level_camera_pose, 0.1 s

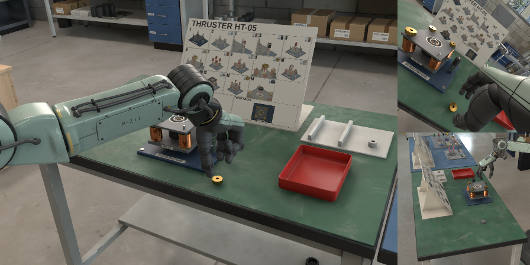R 17 500 785, 0 100 0, 53 0 85, 47, tips 19 23 149, 31 89 150, 9 89 150, -14 49 79. Base. Camera 565, -2 47 88, 100 5 0
R504625446500600500553500585047t500500500i500500500m500500500r500500500 B500500500

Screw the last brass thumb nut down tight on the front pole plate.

R504629446500600500551500586047r500499499
